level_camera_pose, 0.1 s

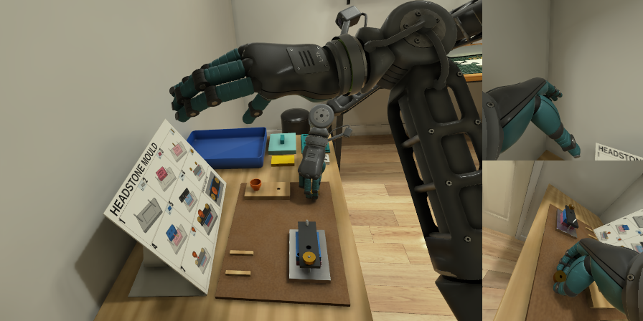R 150 589 712, 0 100 0, -48 0 -88, 24, tips 15 25 125, 24 63 125, 7 63 125, -10 40 66. L -45 139 350, -78 57 26, 61 57 56, 96, tips 15 12 123, 21 -106 124, 4 -106 125, -13 -107 122. Camera 1435, -7 53 84, 99 13 0
R538647428500600500452500412024t500500500i500500500m500500500r500500500 L489535338422557526561557556096t500500500i500500500m500500500r500500500

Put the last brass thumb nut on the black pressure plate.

R538647428500600500452500412007t501510497i500498499m500497498r500500498
